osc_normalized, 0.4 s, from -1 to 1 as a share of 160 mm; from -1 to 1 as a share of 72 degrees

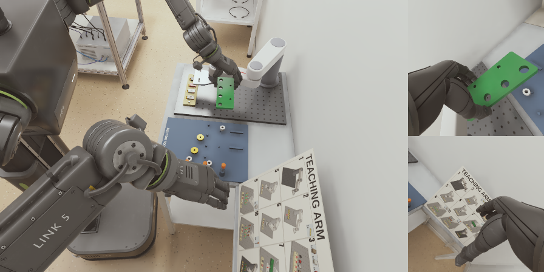R 444 -300 354, 0 0 -100, 100 0 0, 81, tips 13 -10 103, 18 89 104, 3 90 105, -11 90 102, -24 88 86. L 564 159 178, 1 0 -100, -99 16 -1, 52, tips 13 -7 105, 17 -71 105, 3 -72 105, -10 -71 102, -23 -66 92. Base. Camera 439 -487 807, 5 57 -82, 100 -5 2

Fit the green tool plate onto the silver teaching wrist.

[0.000, 0.000, 0.000, 0.000, 0.000, 0.000, -1.00, 0.000, 0.000, 0.000, 0.000, 0.000, 0.000, 0.000, 0.000, 0.000, 0.000, 0.000, 0.000, 0.000, 0.000, 0.000, -0.285, 0.509, 0.175, -0.005, -0.003, -0.004, 0.08, 0.000, 0.000, 0.000, 0.000, 0.000, 0.000, 0.000, 0.000, 0.000, 0.000, 0.000, 0.000, 0.000, 0.000, 0.000, 0.000, 0.000, 0.000]
